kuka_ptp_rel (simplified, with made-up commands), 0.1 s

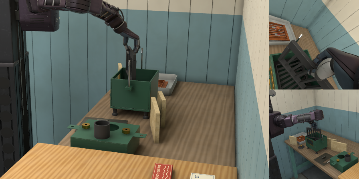R joints 101 52 -114 125 48 -56 68, 477 -123 275, 4 -4 -100, 94 35 2, 6, tips 14 30 104, 17 49 105, 4 47 106, -10 45 102, -23 44 92. Torso joints 710. Base. Camera 513 -1968 683, -1 95 -30, 100 2 3

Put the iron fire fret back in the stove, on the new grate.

PTP_REL {A1 -0.61, A2 -0.59, A3 0.38, A4 0.74, A5 -0.68, A6 -2.33, A7 3.09}
GRIP(0.0)
